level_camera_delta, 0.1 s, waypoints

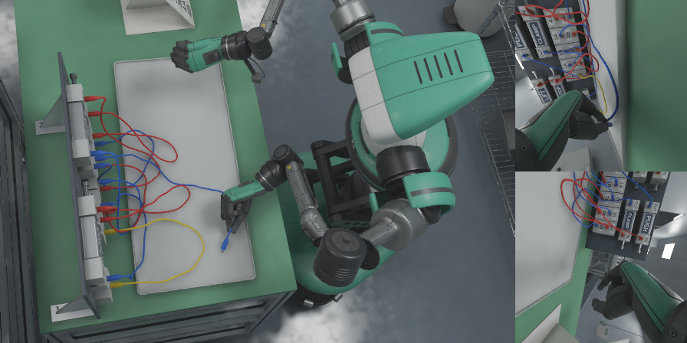R -8 1437 871, -62 53 58, -70 -3 -72, 8, tips 15 31 124, 16 64 125, 7 44 74, -10 40 66, -22 39 59. L 141 1559 451, -12 53 -84, 99 3 -12, 0, tips 14 -40 125, 17 -51 125, 7 -45 63, -11 -42 56, -22 -42 51. Base. Camera 1592, 12 93 36, 99 -13 0

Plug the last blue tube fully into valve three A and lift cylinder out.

R500501500500499500500t500498500i500501500m500500499r500500499l500500499 L500514514500502501500t502483493i502515494m500500500r500500500l500500500 B500500500
